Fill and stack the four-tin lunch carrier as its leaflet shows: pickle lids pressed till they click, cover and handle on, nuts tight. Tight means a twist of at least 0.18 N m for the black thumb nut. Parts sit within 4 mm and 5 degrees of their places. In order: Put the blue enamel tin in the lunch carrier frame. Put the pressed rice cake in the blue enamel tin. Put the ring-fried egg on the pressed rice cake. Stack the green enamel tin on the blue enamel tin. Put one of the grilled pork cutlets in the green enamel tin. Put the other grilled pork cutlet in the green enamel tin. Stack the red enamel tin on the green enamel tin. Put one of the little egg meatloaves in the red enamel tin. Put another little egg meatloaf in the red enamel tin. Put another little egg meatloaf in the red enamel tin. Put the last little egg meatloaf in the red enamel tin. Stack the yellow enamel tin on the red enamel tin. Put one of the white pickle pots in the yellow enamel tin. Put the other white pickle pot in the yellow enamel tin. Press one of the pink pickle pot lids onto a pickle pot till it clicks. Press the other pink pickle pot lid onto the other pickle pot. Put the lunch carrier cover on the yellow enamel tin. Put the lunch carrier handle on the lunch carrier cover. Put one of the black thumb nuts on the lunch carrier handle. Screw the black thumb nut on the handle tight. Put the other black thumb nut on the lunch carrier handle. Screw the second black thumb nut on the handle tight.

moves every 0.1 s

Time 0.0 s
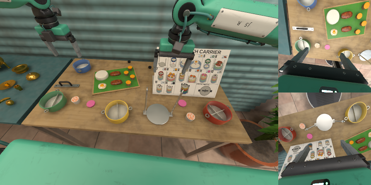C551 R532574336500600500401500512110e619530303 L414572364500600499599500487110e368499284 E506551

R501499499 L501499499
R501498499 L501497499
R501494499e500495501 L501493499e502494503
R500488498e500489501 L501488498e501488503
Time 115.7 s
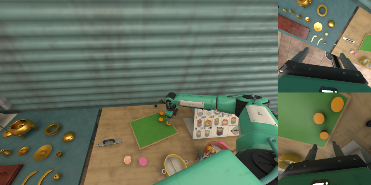C541 R562679370517598486561501579054e621588323 L363576310500600499594500533110e358502218 E480540

R497519504
R501510500
hold
hold
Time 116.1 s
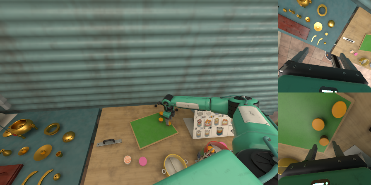C540 R561684372517598486561501579054e617591325 L363576310500600499594500533110e357502218 E480540

R501499499500500499500
hold
hold
hold
hold
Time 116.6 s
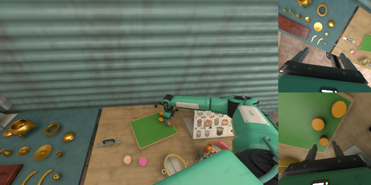C540 R561684372518597486561500579054e617591325 L363576310500600499594500533110e358503218 E480540

hold
R500501499
R499503498
R499504498500499500500
R500504498
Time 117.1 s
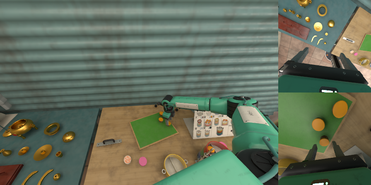C540 R561686371518597486560500580054e617592325 L363576310500600499594500533110e358502218 E480540

R500505498
R500505498
R500505499
R500505499
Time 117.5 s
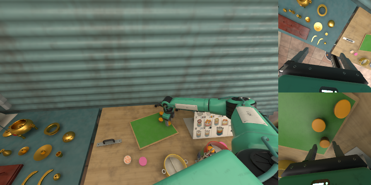C540 R561688371518597486560500580054e616593325 L363576310500600499594500533110e358503218 E480540

R500504499
R500504500
R500504499
hold
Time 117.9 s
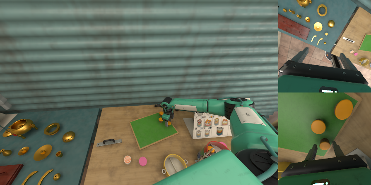C540 R561691371518597486560500580054e616594325 L363576310500600499594500533110e358502218 E480540

hold
hold
R501499500501500501474
hold
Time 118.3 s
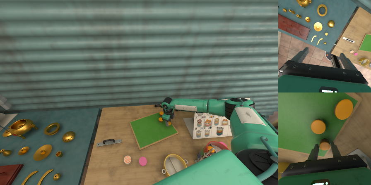C540 R561691371517598487560500580037e616594325 L363576310500600499594500533110e358502218 E480540

R500499499500500500500
hold
R500497499
R500491499
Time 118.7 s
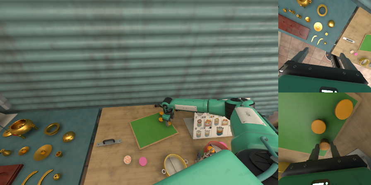C540 R561690371518598487560500580037e616594325 L363576310500600499594500533110e358502218 E480540

R502483498
R505474494
R510469486
R521468474
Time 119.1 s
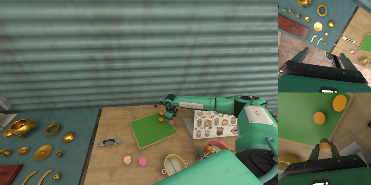C541 R565679367518598487560500580037e622588322 L363576310500600499594500533110e358502218 E480540

R530471464
R534474459
R535476458
R534478458
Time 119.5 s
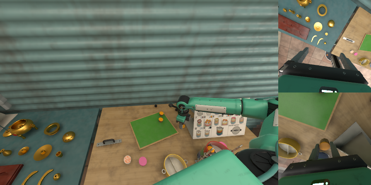C540 R579667349518598487560500580037e637577308 L363576310500600499594500533110e357503219 E480540

R534478458499501500500
R535477457
R535478457
R535478457
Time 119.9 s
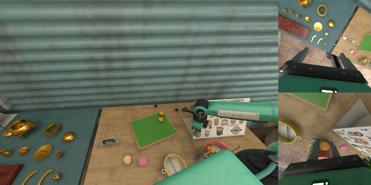C540 R594658331517598487561500579037e649563289 L363576311500600499594500533110e357503219 E480540

R535477457
R534477457500501500500e511466448
R534479458e508467444
R534481458e502467445
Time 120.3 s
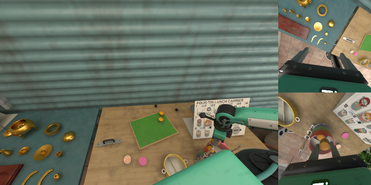C540 R609648312517598487561500579037e654547265 L363576311500600499594500533110e357503219 E480540

R533487459e498467450
R527499466e496476466
R520510476
R511514487
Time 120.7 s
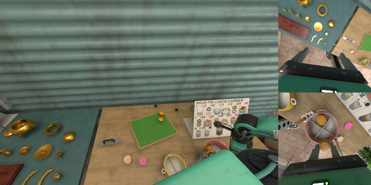C540 R620650300517598487561500579037e653536249 L363576311500600499594500533110e357503220 E480540

R505513495
hold
R500501499500501500500
hold
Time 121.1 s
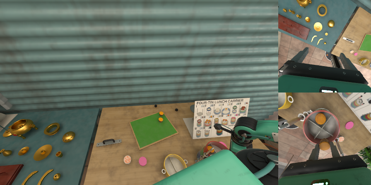C540 R621652299517598486562500578037e653537250 L363576311500600499594500533110e357503219 E480540

hold
hold
hold
hold
hold
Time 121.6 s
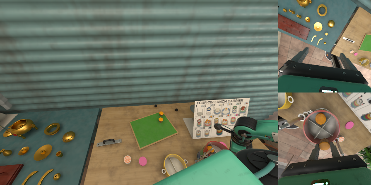C540 R621652299517598486562500578037e653537250 L363576311500600499594500533110e357503219 E480540

hold
R499504498
R498510497
R498516498499500500500
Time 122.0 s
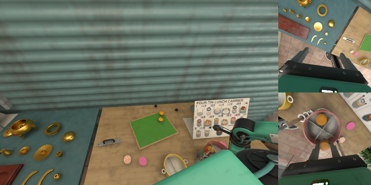C540 R620656299517598486562500578037e654538252 L363576311500600499594500533110e357503220 E480540

R500519499
R501519499
R500517498
R500513499
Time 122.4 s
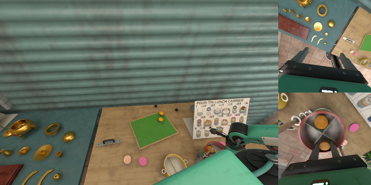C540 R620664298517597485562501578037e654542259 L363576311500600499594500533110e357503219 E480540

R500508499
R499503499
R500500499501500500510
R500499499500500500504
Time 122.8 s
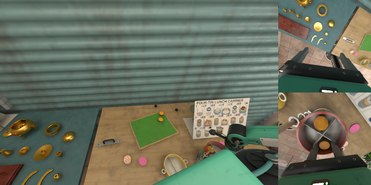C540 R620666298517597486562501578047e654543261 L363576311500600499594500533110e357503219 E480540

hold
hold
hold
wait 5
R500492499
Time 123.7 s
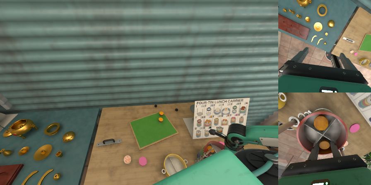C540 R620665299517597485562501578041e654543261 L363576311500600499594500533110e357503219 E480540

R500484499e500495487
R499477499e500492482
R496474501501500500500e499491483
R489479511502500501500
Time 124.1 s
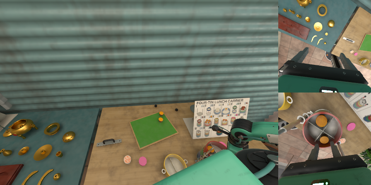C540 R619655300517598486562500578041e654539254 L363576311500600499594500533110e357502220 E480540

R479488522502499503500
R469498534503499504500
R463507541504500505513
R460511544504500506500
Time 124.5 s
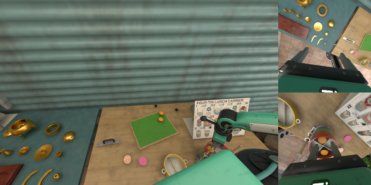C540 R605656316510599491561501579052e654547264 L363576311500600499594500533110e357503219 E480540

R459512544505500506500
R460511543505500506500
R459511543505499506500
R459511543505499506500
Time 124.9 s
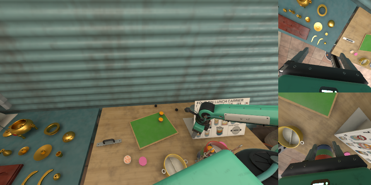C540 R587661336501600498561501579054e651560284 L363576311500600499594500533110e357502219 E480540

R459512543505500506500
R460511544505500505500
R459511544505499505500e477523540
R459511543505500506500e475520538
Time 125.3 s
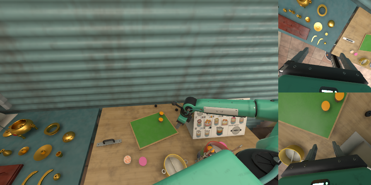C540 R569667356493600504560501580054e643572301 L363576311500600499594500533110e357503219 E480540

R460511543506500506500e474519535
R460514543506500506500
R462517541505500505500
R469525534504499504500
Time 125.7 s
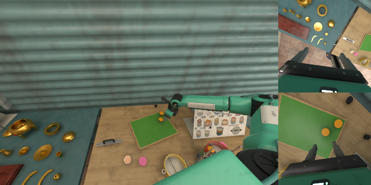C540 R551674375485598511560500580054e630581316 L363576310500600499594500533110e358502219 E480540

R477529526503499504500
R488525514
R496517504502500501500
R500509500
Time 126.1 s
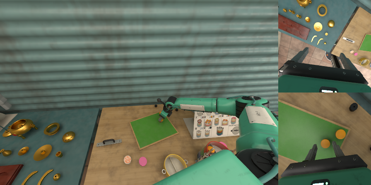C540 R546684380482597513560500580054e623588321 L363576310500600499594500533110e358502218 E480540

R502502499
hold
hold
hold
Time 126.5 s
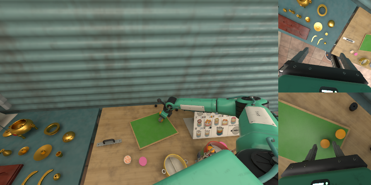C540 R547684380482597514560500580054e623588322 L363576310500600499594500533110e358502218 E480540

R500500499
R501503499
R501504499
R501504499
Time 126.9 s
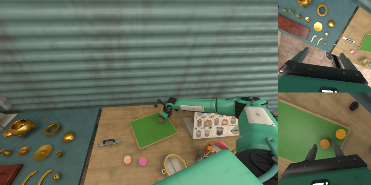C540 R547686380482597514560500580054e622589322 L363576310500600499594500533110e358502218 E480540

R501505499
R501505499
R500504500
R500504500
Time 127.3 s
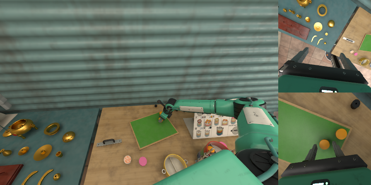C540 R547689381482597514560500580054e622590322 L363576310500600499594500533110e358502218 E480540

R500505499
R500505499
R501504499
R501502499
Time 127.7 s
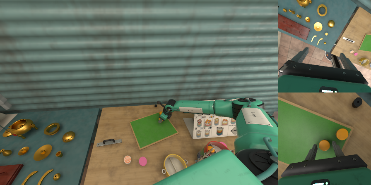C540 R547691381482597514560500580054e621591322 L363576310500600499594500533110e358502218 E480540

hold
hold
R500499499500500500474
hold
hold
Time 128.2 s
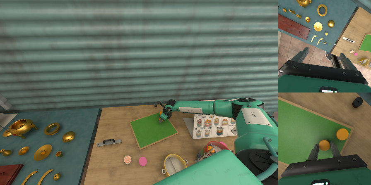C540 R547691381482597514560500580037e621591322 L363576310500600499594500533110e358502218 E480540

hold
hold
R500494499
R500488499
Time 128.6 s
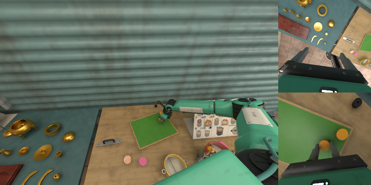C540 R547689380482597514560500580037e621591322 L363576310500600499594500533110e358502218 E480540

R503480497500499500500
R506472495500497499500
R516469488499492499500
R529471478499486498500
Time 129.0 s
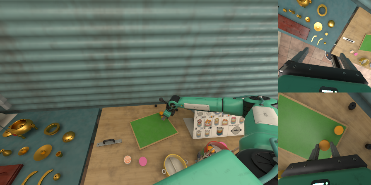C540 R553678377482598512552499585037e627585319 L363576310500600499594500533110e358502218 E480540

R539474471499482498500
R543477468499479498500
R544479465499478498500
R543479463499477498500
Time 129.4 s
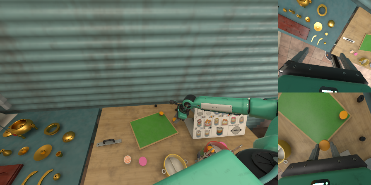C540 R571668362483598506523498597037e640574304 L363576310500600499594500533110e357502218 E480540

R542478461498476499500
R539478460498477499500
R536479458499477499500
R534479455499477500500
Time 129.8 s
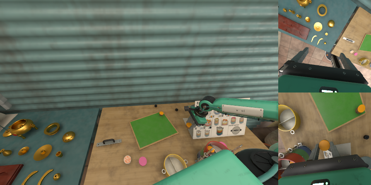C540 R588659345484599498487500599037e650561286 L363576311500600499594500533110e357503219 E480540

R531478452498477500500e514474455
R528478450498476501500e510476454
R523479449498477501500e507476454
R520479447498478501500e503476454
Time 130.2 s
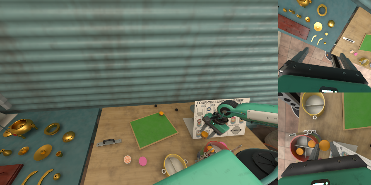C540 R599649323484598491453501588037e655549265 L363576311500600499594500533110e357502219 E480540

R517481446498478502500
R516485447498479503500
R514494454499481502500
R511507464499486502500e496489482
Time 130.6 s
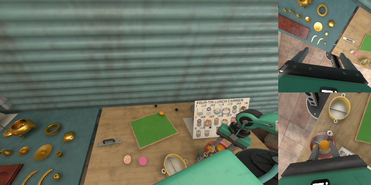C540 R605645302485598485429500571037e653538246 L363576311500600499594500533110e357503220 E480540

R507515477499491501500e499498495
R504516490
R501511497499499500500
hold
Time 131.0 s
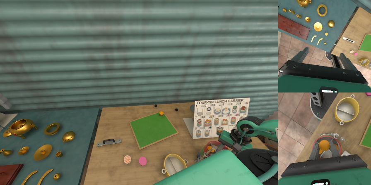C540 R607651298485597482425501566037e653538246 L363576311500600499594500533110e357502219 E480540

hold
R500499498
R500499498
hold
hold
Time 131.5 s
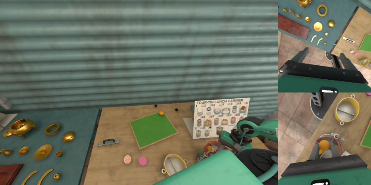C540 R607651297485597482425501566037e653538246 L363576311500600499594500533110e357503220 E480540

hold
hold
R500500499
R501505500
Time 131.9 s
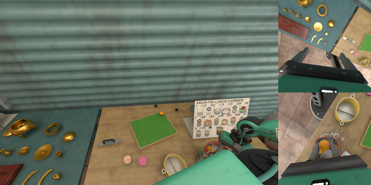C540 R607651298485597482425501566037e653538246 L363576311500600499594500533110e357502219 E480540

R501511501501500501500
R500517501
R500520499
R500521499
